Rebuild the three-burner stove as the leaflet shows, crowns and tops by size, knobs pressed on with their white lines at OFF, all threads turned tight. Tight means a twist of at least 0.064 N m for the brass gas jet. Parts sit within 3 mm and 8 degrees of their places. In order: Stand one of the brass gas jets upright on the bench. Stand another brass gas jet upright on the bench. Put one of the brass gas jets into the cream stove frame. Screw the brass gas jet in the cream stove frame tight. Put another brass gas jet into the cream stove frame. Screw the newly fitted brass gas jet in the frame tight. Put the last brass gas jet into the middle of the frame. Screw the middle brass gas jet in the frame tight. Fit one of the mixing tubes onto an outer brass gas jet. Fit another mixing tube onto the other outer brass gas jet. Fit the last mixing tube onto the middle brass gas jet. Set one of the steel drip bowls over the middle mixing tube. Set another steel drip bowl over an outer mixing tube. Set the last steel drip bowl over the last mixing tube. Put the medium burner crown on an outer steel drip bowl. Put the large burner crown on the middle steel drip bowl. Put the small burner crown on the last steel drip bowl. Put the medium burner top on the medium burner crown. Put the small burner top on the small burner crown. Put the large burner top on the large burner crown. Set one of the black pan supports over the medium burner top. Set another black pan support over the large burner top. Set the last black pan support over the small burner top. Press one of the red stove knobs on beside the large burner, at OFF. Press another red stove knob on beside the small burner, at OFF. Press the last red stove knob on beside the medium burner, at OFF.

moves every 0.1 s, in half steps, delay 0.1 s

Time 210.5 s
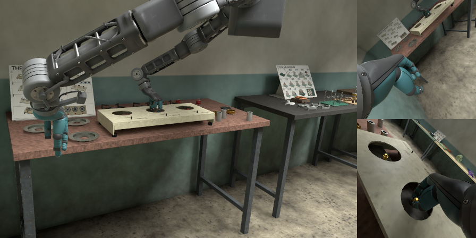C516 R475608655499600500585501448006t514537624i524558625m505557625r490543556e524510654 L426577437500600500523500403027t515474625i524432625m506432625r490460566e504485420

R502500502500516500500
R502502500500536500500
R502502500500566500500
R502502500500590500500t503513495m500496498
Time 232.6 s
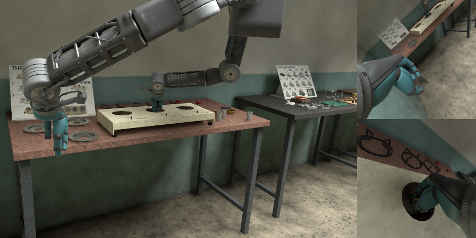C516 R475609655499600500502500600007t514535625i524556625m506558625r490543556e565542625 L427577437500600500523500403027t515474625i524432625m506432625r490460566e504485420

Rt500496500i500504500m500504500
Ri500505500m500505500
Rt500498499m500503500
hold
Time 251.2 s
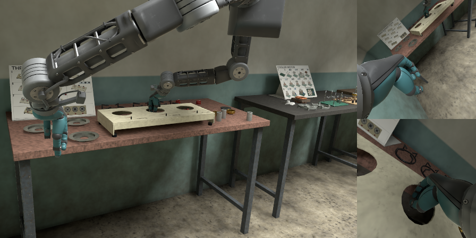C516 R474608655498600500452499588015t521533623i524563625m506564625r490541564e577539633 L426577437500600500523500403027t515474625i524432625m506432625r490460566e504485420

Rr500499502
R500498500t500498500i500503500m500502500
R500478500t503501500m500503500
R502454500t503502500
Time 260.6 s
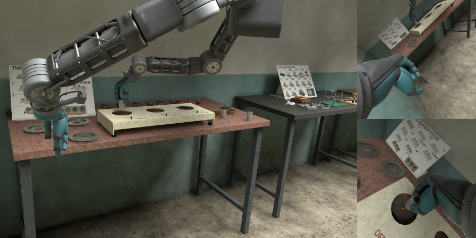C516 R434588632500600500425499566024t515527624i524566625m507567625r490543556e543534635 L426578437500600500523500403027t515474625i524432625m506432625r490460566e504485420

R502556496
R502550496500500502500
R500538498500500502500
R500526500t500515496m499491497
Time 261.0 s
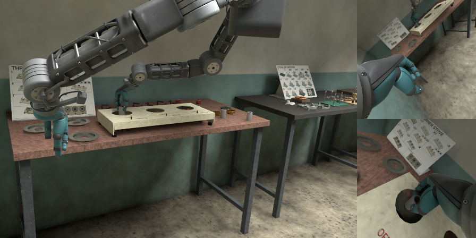C516 R434598631499600501425499566024t515527624i524566625m507567625r490543556e542535632 L426578437500600500523500403027t515474625i524432625m506432625r490460566e504485420

R500522500
R500516500
hold
hold
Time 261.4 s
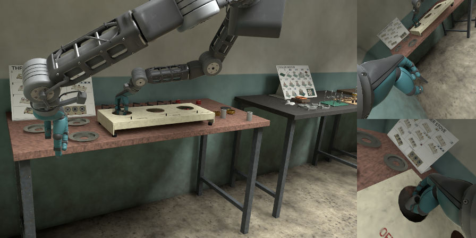C516 R434603631498600501425498566024t515527624i524566625m506567625r490543556e542535631 L426578437500600500523500403027t515474625i524432625m506432625r490460566e504485420

hold
Rt500508498i500497499m500496498
Rt500499500i500499500m500499500
Rt500498500i500502500m500502500
Rt500496500i500504500m500504500
Rt500494500i500508500m500507500r500499502
R500502500r500499505
Rt500497500m500503500r500499506
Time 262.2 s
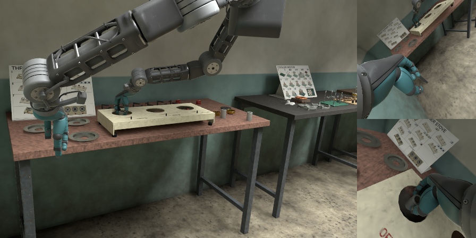C516 R434603631498600501425498566033t515523624i524570625m506571625r490542556e542535631 L426578437500600500523500403027t515474625i523432625m506432625r490460566e504485420

Ri500501500r500499506
R500488500t500497500i500503500m501503500r500499505
R500468500r500499504
R500448500e506496519
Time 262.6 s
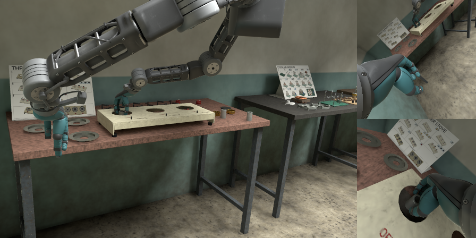C516 R434603631498600501425498566040t515519624i524574625m506575625r490541563e542535631 L426578437500600500523500403027t515474625i524432625m506432625r490460566e504485420

R500436500
R500426500
R500422500
R500426500
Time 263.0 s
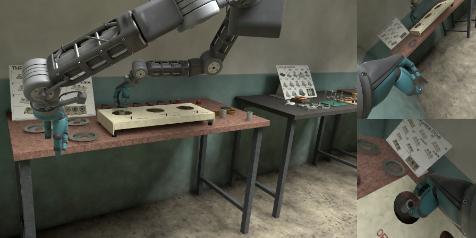C516 R434591631498600502425497566045t515517624i524577625m507577625r490540566e543534634 L426578437500600500523500403027t515474625i524432625m506432625r490460566e504485420

R500438502
R500458500
hold
hold
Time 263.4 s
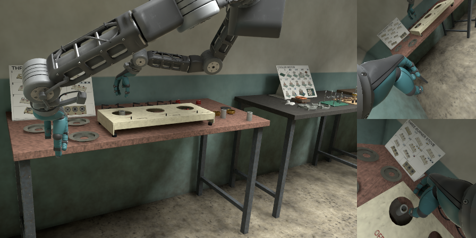C516 R434578631498600502425497566045t515517624i524577625m507577625r490540566e543533636 L426578437500600500523500403027t515474625i524432625m506432625r490460566e504485420

R500500500
hold
B500500499
B501498494
B504495483
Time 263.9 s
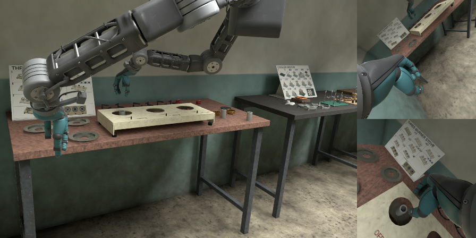C516 R435578631498600501425498566045t515517624i524577625m507577625r490540566e543533636 L426577437500600500523500403027t515474625i524432625m506432625r490460566e504485420

B508492469
B511489456
B514486445
B517483435
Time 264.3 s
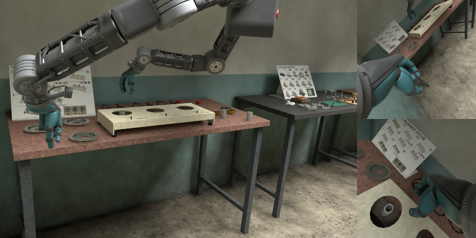C516 R440578647498600502431498573045t515517624i524577625m507577625r490540566e548533641 L414577454500600500514500401027t515474625i524432625m506432625r490460566e493485428

B520482427
B523482421
B525482418
B526483417
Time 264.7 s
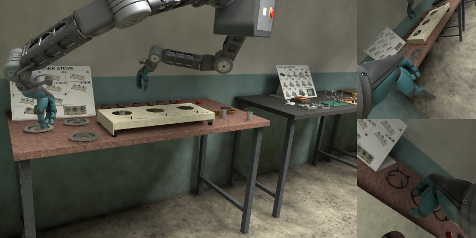C516 R460578684499600502450498587045t515517624i524577625m507577625r490540566e565533654 L390577503500600500490500400027t515474625i523432625m506432625r490460566e459485462

B527485418
B526487420
B525489426
B523492433
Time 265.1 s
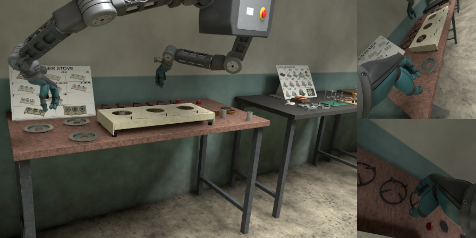C516 R482578711499600502468498595045t515517624i524577625m507577625r490540566e577533660 L377577547500600500471500404027t515474625i523432625m506432625r490460566e439485488

B520495443
B516496454
B511497466
B507498479
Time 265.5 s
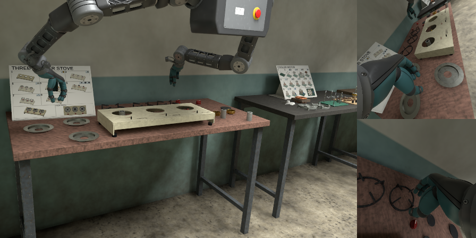C516 R500578727499600502483498598045t515517624i524577625m507577625r490540566e587533662 L372577581500600500457500410027t515474625i523432625m506432625r490460566e423485516

hold
hold
hold
hold
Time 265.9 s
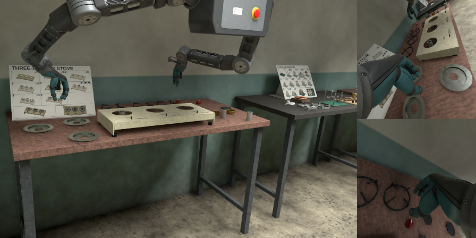C516 R503578729500600502485498599045t515517624i524577625m507577625r490540566e589533663 L371577586500600500455500411027t515474625i524432625m506432625r490460566e420485523

hold
hold
hold
R527504491500508500500i500499500m500499500
R556510481500518500500
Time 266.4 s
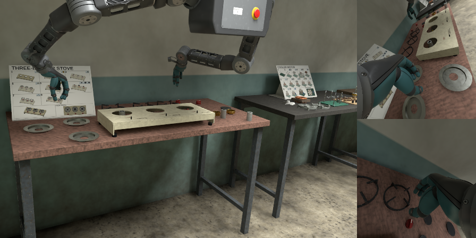C516 R503578729500600502485498599045t515517624i524577625m507577625r490540566e589533663 L372578586500600500455500411027t515474625i524432625m506432625r490460566e420485522

R589518469500526500500
R603520466500532500500
R610520461498534500500
R612520461498534500500
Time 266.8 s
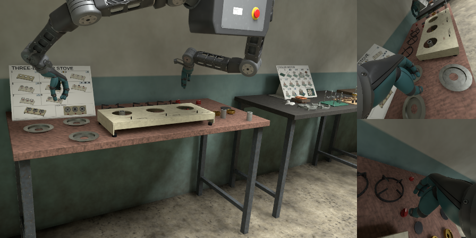C516 R521581723499600502504498600044t515517624i524576625m507576625r490540566e604537653 L372578586500600500455500411027t515474625i524432625m506432625r490460566e420485522

R612520461500534498500e573502453
R610522463500536498500e569496454
R610520463498536500500e567494452
R610520463498534500500
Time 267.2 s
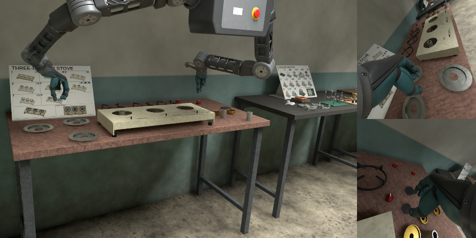C516 R540584716500600502525498597044t515517624i524576625m507576625r490540566e615537646 L372578586500600500455500411027t515474625i523432625m506432625r490460566e420485522

R610522461498534498500
R610520461500534498500
R610520461500534500500
R612520461500534500500e554476443
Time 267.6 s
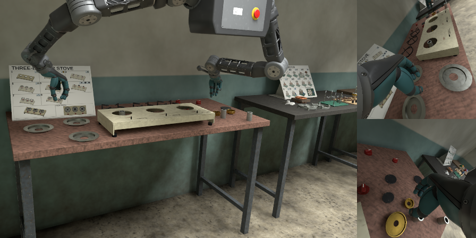C516 R562588709500600501547499588044t515517624i524576625m507576625r490540566e627535635 L371577586500600500455500411027t515474625i523432625m506432625r490460566e420485522

R612522463498536500500e548474446
R610520463500536498500e544472444
R610520461500534498500e537474441
R610520461500534500500e533472442
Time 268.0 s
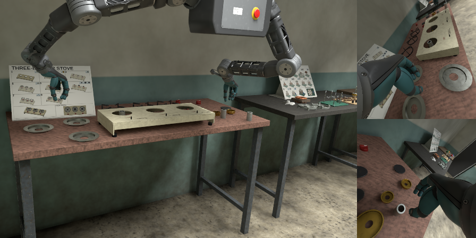C516 R585592701499600501567500574044t515517624i524576625m507576625r490540566e638530623 L371577586500600500455500411027t515474625i524432625m506432625r490460566e420485522

R610520463498534500500e529472442
R606520463498534500500e524472445
R591518467500528500500e517478456
R571514473500522498500e512482466
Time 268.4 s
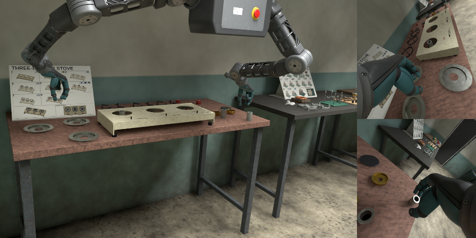C516 R609597693499600500584501555044t515517624i524576625m507576625r490540566e645523609 L371578586500600500455500411027t515474625i523432625m506432625r490460566e420485522

R539506485500512498500
R514502496
hold
hold
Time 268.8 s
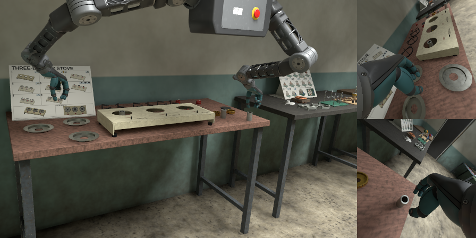C516 R616598691499600500588500548044t515517624i524576625m507576625r490540566e646522607 L371577586500600500455500411027t515474625i524432625m506432625r490460566e420485522

R500500500500500500500
R497508508
R495524523
R494538531
R495542529
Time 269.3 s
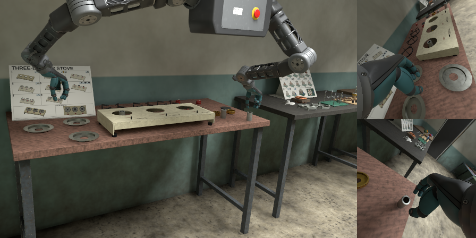C516 R616600692499600500588500548044t515517624i524576625m507576625r490540566e644523609 L372578586500600500455500411027t515474625i524432625m506432625r490460566e420485522

R496542517
R499540508
R498532502
R500516500
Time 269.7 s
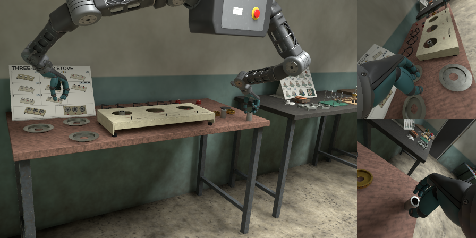C516 R615608696500600500588500548044t515517624i524576625m507576625r490540566e640527613 L371578586500600500455500411027t515474625i523432625m506432625r490460566e420485522

hold
hold
Rt500505500i500495500m500495500
hold
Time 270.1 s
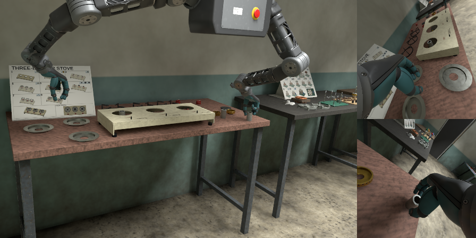C516 R615610697499600500588500548044t515517624i524576625m507576625r490540566e640527613 L372578586500600500455500411027t515474625i524432625m506432625r490460566e420485522

Ri500495500m500495500
Rt500504500i500495500m500495500
Ri500495500m500495500
Rt500504500i500495500m500495500
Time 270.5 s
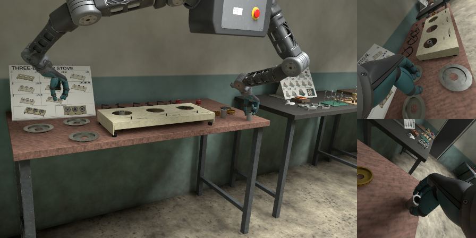C516 R615610697499600500588500548033t515522624i524570625m507570625r490540566e640527613 L372578586500600500455500411027t515474625i524432625m506432625r490460566e420485522

Rt500504500i500495500m500495500
Rt500501500i500495500m499500500
Ri500499500m500499500
Rt500507499i499497499m500496499r500500499
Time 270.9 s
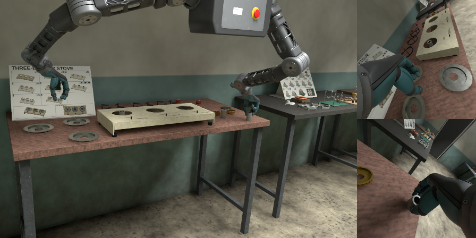C516 R615610697499600501588500548027t515524625i524565626m506567626r490540566e640527613 L372578586500600500455500411027t515474625i524432625m506432625r490460566e420485522

Rt501514497i499495498m500493498r500500497
hold
R500486500t501514497i499494499m500493498r500500497e508494503
R500460500t501513497r500500497e518486498
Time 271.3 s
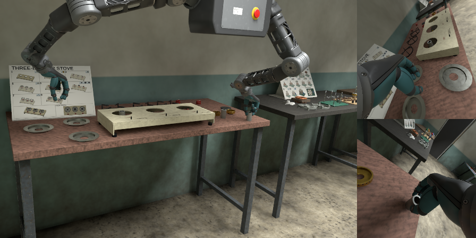C516 R615610696499600500588500548025t515525624i524564625m506566626r490540563e640527613 L371578586500600500455500411027t515474625i524432625m506432625r490460566e420485522

R496428500i499493498e521482493
R488406497m499493497r500500497e521482489
R471404495500494500500t501515497m499492497r500501497e517484494
R451420492500486500500t501516496i498492498m499491497e514490502
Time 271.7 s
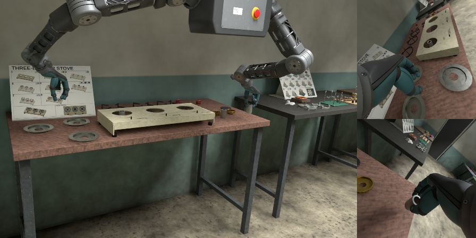C516 R614596696499600501588500548024t515525624i524564625m506565626r490540560e643524612 L372578586500600500455500411027t515474625i524432625m506432625r490460566e420485522

R430444488500476500500t501518495m500491497r500501498e507496511
R410468484500468500500r500501498e500504520
R397484484500462500500i499491497
R389494483500462500500r500501499
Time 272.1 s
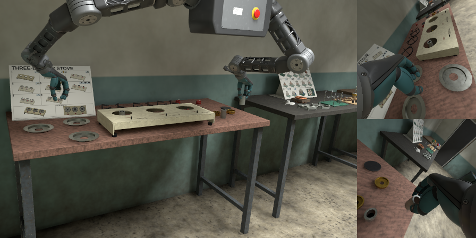C516 R599585693500600501578500563024t515526624i524564626m506565626r490542557e645523613 L372578586500600500455500411027t515474625i524432625m506432625r490460566e420485522

R387498483500462500500
R387500481500464500500e470526536
R387500481500462500500e466526538
R387500483500462500500e462526537
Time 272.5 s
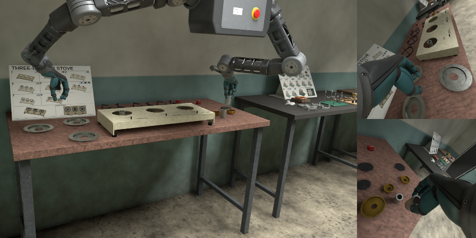C516 R577585689500600501559499581024t515526624i524564625m506565626r490543556e640528619 L371577586500600500455500411027t515474625i524432625m506432625r490460566e420485522

R387500483500462502500e453528532
R387500481498464502500e449528530
R387498481498464502500e447528530
R387498481500462500500
